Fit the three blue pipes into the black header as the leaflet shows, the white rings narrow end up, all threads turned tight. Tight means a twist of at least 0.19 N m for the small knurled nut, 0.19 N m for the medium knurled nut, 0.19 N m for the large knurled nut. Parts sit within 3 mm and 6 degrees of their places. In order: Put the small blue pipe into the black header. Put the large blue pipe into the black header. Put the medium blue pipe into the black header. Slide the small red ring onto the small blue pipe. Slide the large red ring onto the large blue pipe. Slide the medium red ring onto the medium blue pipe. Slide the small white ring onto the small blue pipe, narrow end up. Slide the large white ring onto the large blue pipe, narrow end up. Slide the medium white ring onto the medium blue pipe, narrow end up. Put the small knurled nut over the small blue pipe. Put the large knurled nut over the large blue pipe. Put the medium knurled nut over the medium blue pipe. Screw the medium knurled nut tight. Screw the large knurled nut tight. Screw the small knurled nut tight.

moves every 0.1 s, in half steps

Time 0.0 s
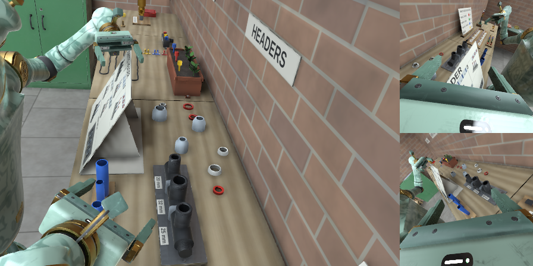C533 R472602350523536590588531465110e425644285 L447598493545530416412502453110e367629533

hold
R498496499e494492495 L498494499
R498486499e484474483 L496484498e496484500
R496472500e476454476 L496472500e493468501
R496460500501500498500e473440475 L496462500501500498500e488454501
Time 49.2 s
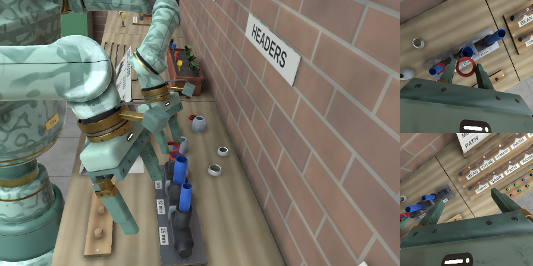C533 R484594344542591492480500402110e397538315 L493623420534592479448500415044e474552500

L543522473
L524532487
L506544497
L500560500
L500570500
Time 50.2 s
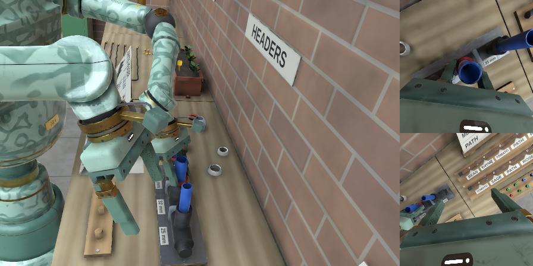C533 R484594344542591492480500402110e397538315 L499644416535591478448500415044e472567494

L500500500
hold
L498500500500500500520
hold
hold
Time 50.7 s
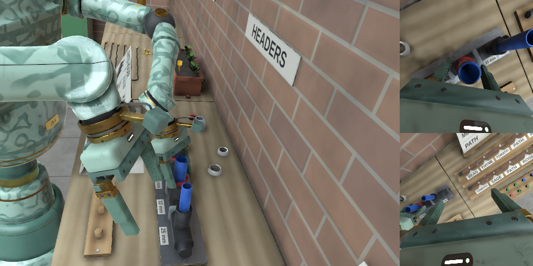C533 R484594344542591492480500402110e397539315 L499644416535591479448500415064e472567494

hold
L500494502
L495466507
L490434515
L478414530502498500500
L469412547502496500500
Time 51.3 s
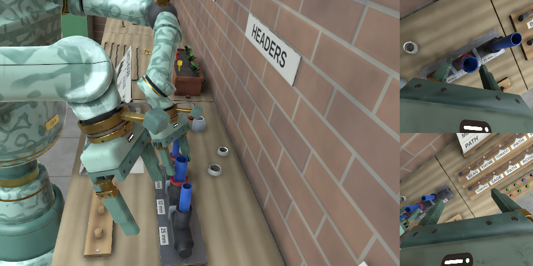C533 R484594344542591492480500402110e397539315 L497633419535591479448500415064e474559499

L466418565
L475432578500496500500
L487454593e490458587
L500474603500496500500
L512490610
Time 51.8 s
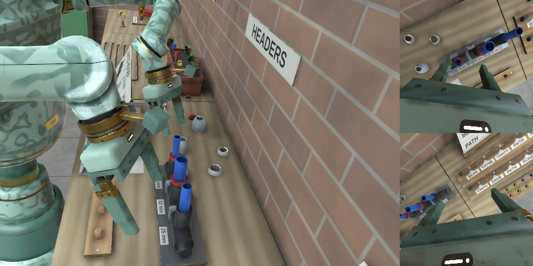C533 R484594344542591492480501402110e397538315 L492618437536591480450500413064e472547520

L516500610502496502500
L518504611
L518506611502496500500
L518506609
L518506609500496500500e446502584
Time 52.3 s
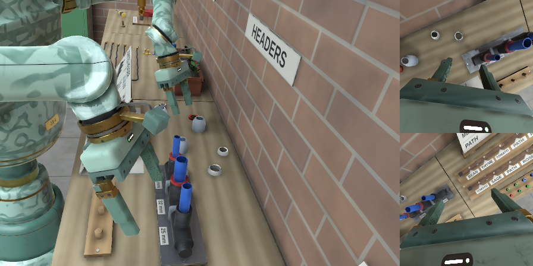C533 R484594344542591492480501402110e397538315 L497619468536591481453500412064e462548547

L518506609500496500500
L520504609500496500500
L518504609502496500500
L518504609502496500500
L518506607
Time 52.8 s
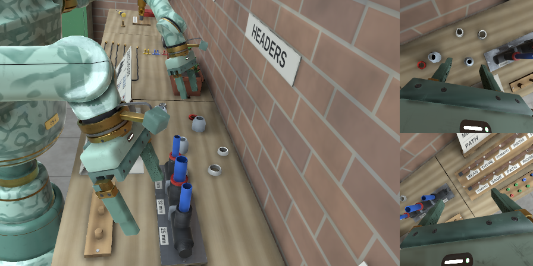C533 R484594344542591492480501402110e397538315 L501620497536591482456500410064e445551566

L518510607500496500500
L518522605
L519534601500496500500
L517548595502494500500
L516560586
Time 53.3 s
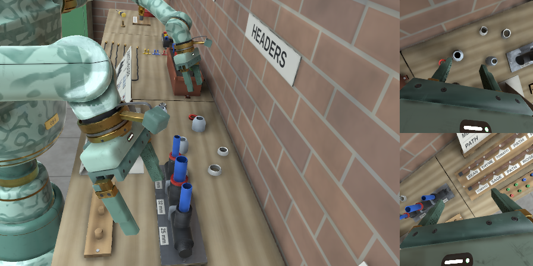C533 R484594344542591492480500402110e397538315 L506627524537592483459500409064e432556575

L514576574500496498500
L513586564500496498500e511512495
L512594554500496500500
L513594546500496500500
L510592539500496500500
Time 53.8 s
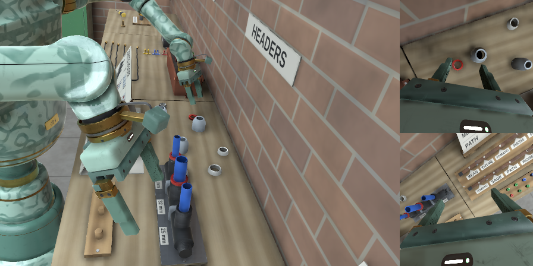C533 R484594344542591492480500402110e397538315 L509650540537592484462500408064e434560574

L508578533
L504548519500498498500
hold
hold
hold
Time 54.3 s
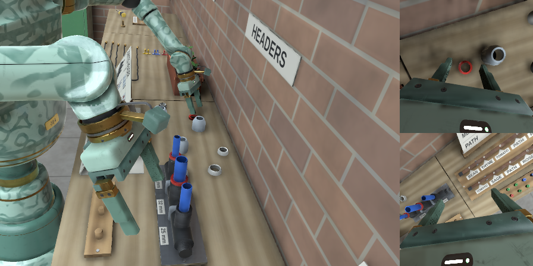C533 R484594344542591492480500402110e397538315 L510661545538591485463500407064e438564571

hold
hold
L494520499
L488540499
L490546501
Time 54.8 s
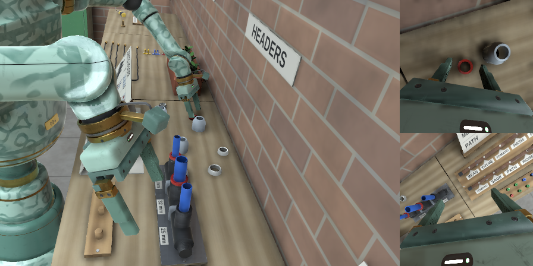C533 R484594344542591492480500402110e397538315 L509666544538591485463500407064e439565570

L494536501
L498520500
hold
hold
L498500500500500500464
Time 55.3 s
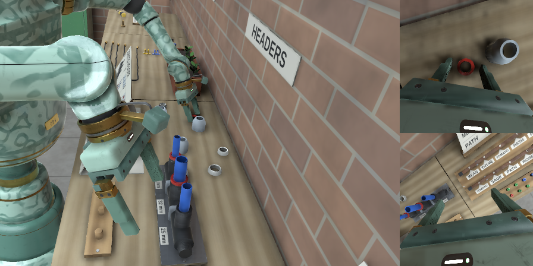C533 R484594344542591492480500402110e397538315 L509670545538591485463500407064e441568569

hold
hold
hold
L498494498500500500490
L490468483500502500490
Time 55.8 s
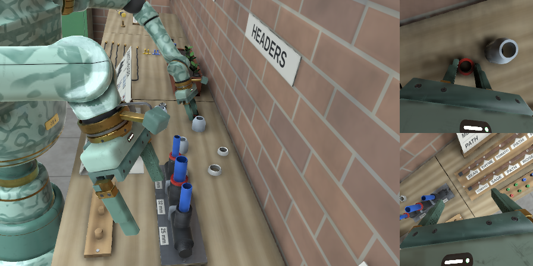C533 R484594344542591492480500402110e397538315 L508669544538591485463500407037e440568569

L478440465500506500500
L468422446500508500500
L461420433500510502500
L462422423500512502500
L467428416500512502500
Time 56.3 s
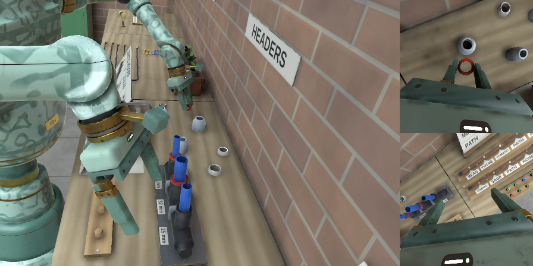C533 R484594344542591492480500402110e397538315 L500650528537591482456500410037e432561575

L476436407500512500500
L485444400500512500500
L496452395500512500500
L502460392500510502500
L506466390498510502500e570486450
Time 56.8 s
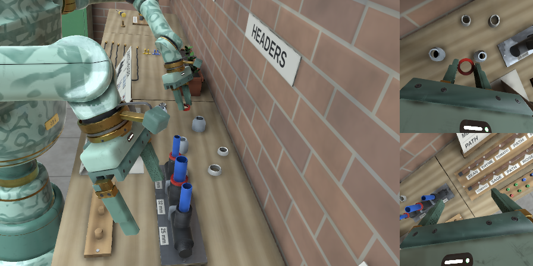C533 R484594344542591492480500402110e397538315 L499637501534592479447500415037e441559570

L509466388498510500500e571480444
L508466390500512500500
L508466390500512500500
L506468390498510500500
L506468390498510500500
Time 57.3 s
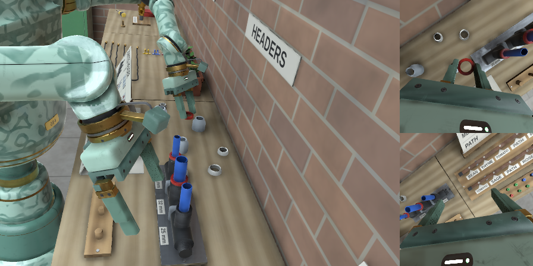C533 R484594344542591492480500402110e397539315 L501629475532591476440500420037e459555552

L508466390500510500500
L508466390500512500500e546480411
L506466390500512500500
L506468390498510500500
L503472390498510500500
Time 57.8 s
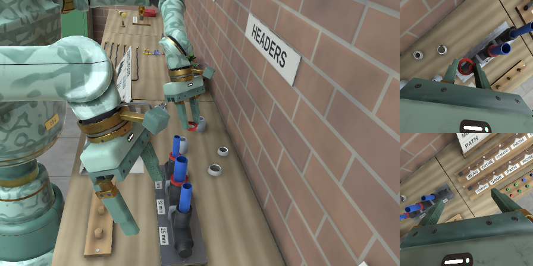C533 R484594344542591492480500402110e397538315 L503620444529592473432500427037e470551529

L499478389498510498500
L493484386498512498500
L487494388500512500500
L480504389500512500500
L474512392498510500500
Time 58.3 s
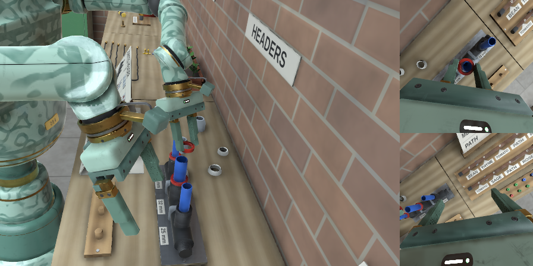C533 R484594344542591492480500402110e397538315 L501619414526592470425500434037e474552502

L471520402498510500500
L471522416498508498500
L482514450498506498500
hold
L500500502
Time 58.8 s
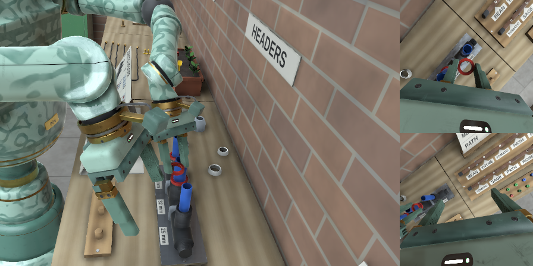C533 R484594344542591492480500402110e397538315 L496622399525591468421500438037e472556487

hold
hold
hold
L519506478
L537512458
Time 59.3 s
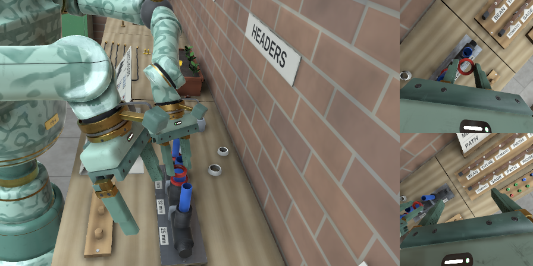C533 R484594344542591492480500402110e397538315 L499623397525591468421500438037e471557485

L535518456
L526524469500498500500
L514534485
L504546496
L500560500
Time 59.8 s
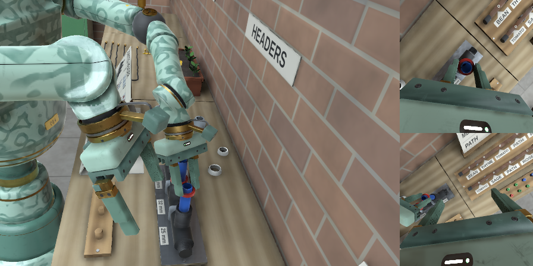C533 R484594344542591492480500402110e397538315 L503632391525592468422500438037e467564475

L498568500
L500560500
L500546502
L500524502
L498508502
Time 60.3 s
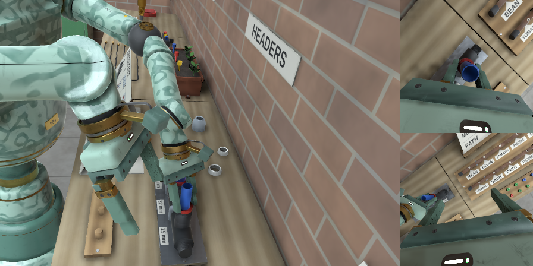C533 R484594344542590492480500402110e397538315 L503644391525591468422500438037e465572473

hold
hold
L498502500500500500520
hold
hold
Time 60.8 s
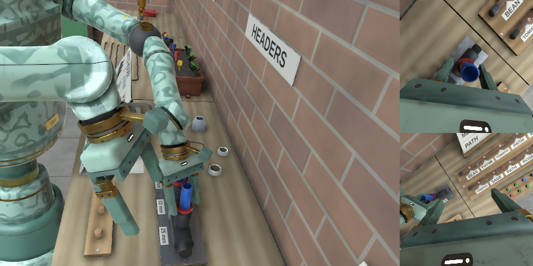C533 R484594344542591492480500402110e397538315 L503644391526591469422500438057e465572473

hold
L498480504500500500504
L497446510500496500500
L491416523500490502500
L484402538502484502500
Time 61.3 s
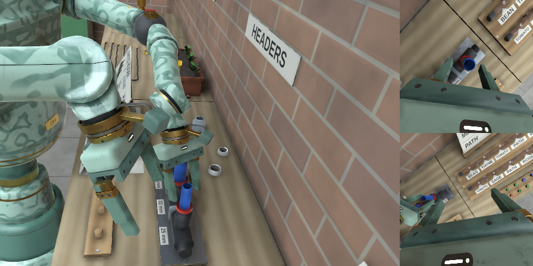C533 R484594344542591492480501402110e397538315 L502632394526591469425500434061e468566477

L480400552502480502500
L477402558502478504500
L480412570502478504500
L486428585502474504500
L492456602502472504500
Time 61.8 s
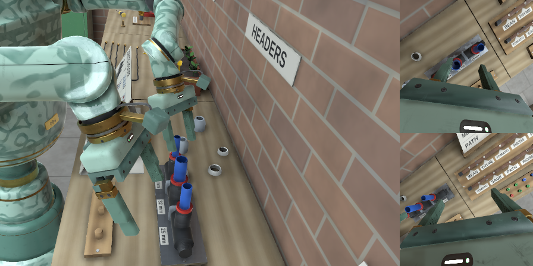C533 R484594344542591492480501402110e397538315 L498610412530592476440498420061e473547494

L499486611501474506500
L507512616503476506500
L511528614504476504500e496498588
L514536610502476502500
L514540608502478502500
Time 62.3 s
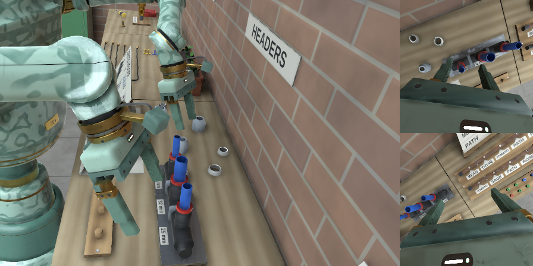C533 R484594344542591492480501402110e397538315 L500615441532593483459497409061e472545517

L512542610502478504500
L512540610502478504500
L512540610502478504500
L512540608502478502500
L512540608502480502500
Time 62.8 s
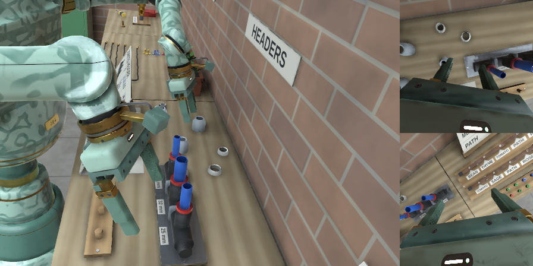C533 R484594344542591492480501402110e397538315 L503626470532594490478497403061e466551539

L514540606502480502500
L514540608502478502500e463516560
L512540608502478504500e461514556
L512540608502478504500e460514554
L512540606502478502500e460518548
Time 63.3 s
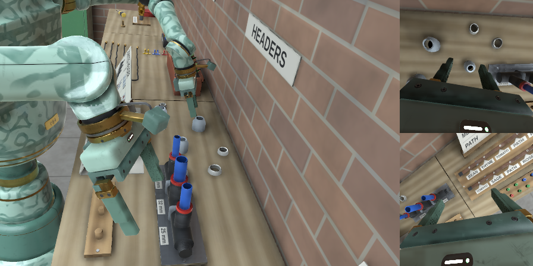C533 R484594344542591492480500402110e397538315 L506637498530595496497497400061e456556555

L510538606502478502500e461514544
L506538607502478502500e459512542
L498538608500478502500e457514539
L486540607500478502500e453512541
L472540605502476502500
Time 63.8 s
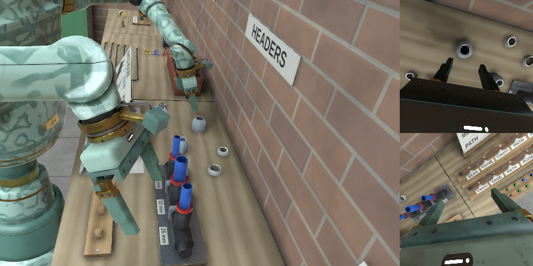C533 R484594344542591492480500402110e397538315 L505648526528596502517497401061e445560567

L460536600502476502500
L449534595502478504500
L437534591502478504500
L430532587502478502500
L424530580502478502500
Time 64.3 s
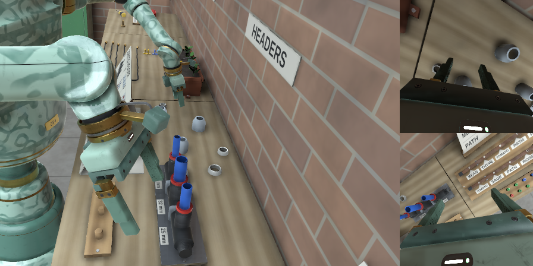C533 R484594344542591492480500402110e397539315 L492656548524597508535499406061e429562576

L425528576502480502500
L430526570500482502500
L448518552500486502500
L475508525
hold
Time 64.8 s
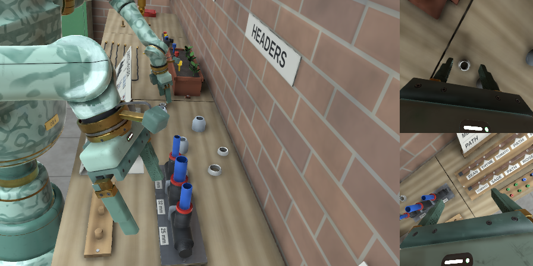C533 R484594344542591492480500402110e397539315 L477661563521597511548500412061e416561581

hold
hold
hold
L494522499
L490542499
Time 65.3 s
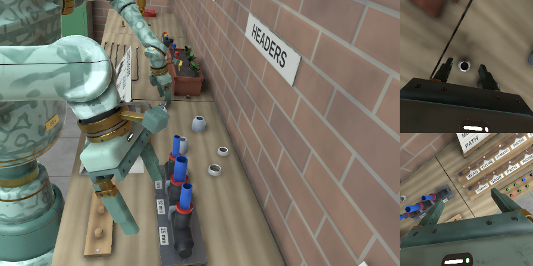C533 R484594344542591492480500402110e397539315 L476664563521597512547500412061e417562581

L490546499
L494536499
L496520500
hold
hold
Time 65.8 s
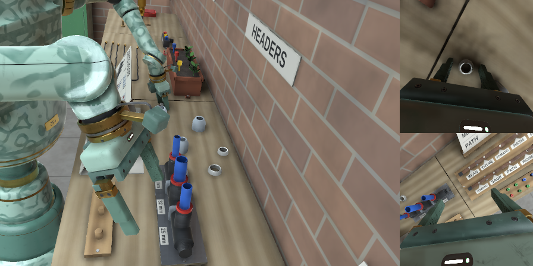C533 R484594344542591492480500402110e397539315 L476670562521597512547500412061e421564579

L500500500500498500462
hold
hold
hold
L504498498500502500490
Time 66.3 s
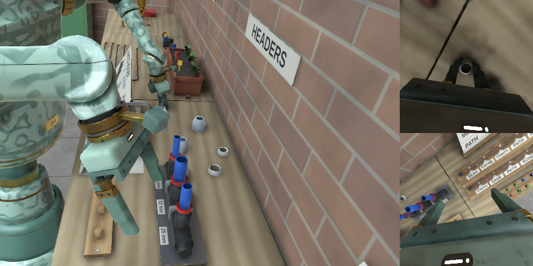C533 R484594344542591492480500402110e397539315 L476670562521597512548500412032e422564579

L530486487500506500490
L559472475500510500500
L577464456500514500500
L579462441500516500500
L555454422500516500500
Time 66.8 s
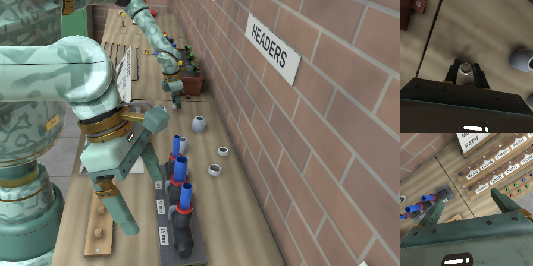C533 R484594344542591492480500402110e397539315 L490664554522597510539500408032e430564576

L527444408500518498500
L505436402500518498500e523482489
L495436401500516500500
L495436403500516500500
L493438403500516502500
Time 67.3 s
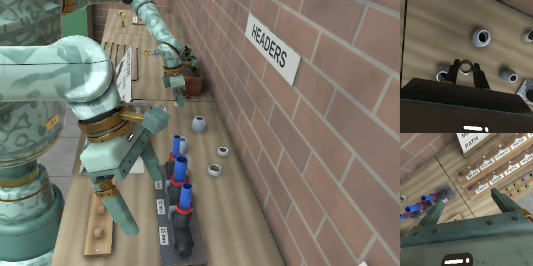C533 R484594344542591492480500402110e397539315 L493647527524597507524501403032e437561572

L493436403500516502500
L493436401500516502500
L493438401498516500500
L493440399498516500500
L492446396500518500500e559472442
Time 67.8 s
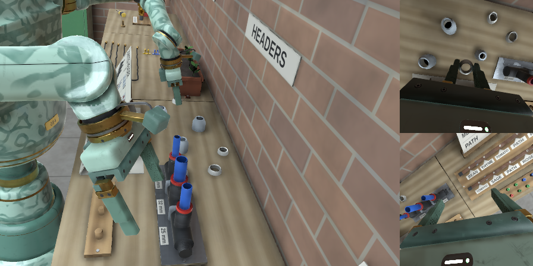C533 R484594344542591492480500402110e397539315 L492631500524597503509500400032e449556563

L492452394500518500500e560470436
L490462390500516500500e561476424
L489470388500516502500
L487478386500518502500
L487486384498518500500
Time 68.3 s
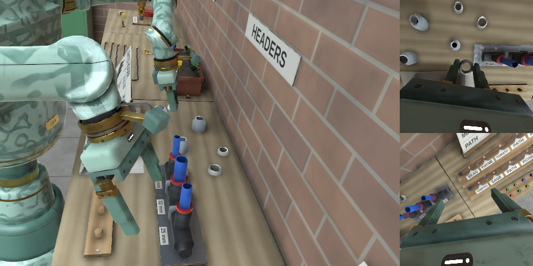C533 R484594344542591492480500402110e397539315 L489622471524597500494501400032e464551543

L485494384498516500500
L485500386498516500500
L486502392498516500500
L489504406498514500500
L492502443
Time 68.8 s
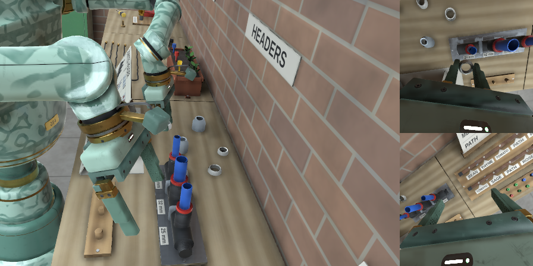C533 R484594344542591492480500402110e397539315 L486623444523597496481501402032e473552518

hold
hold
hold
hold
hold
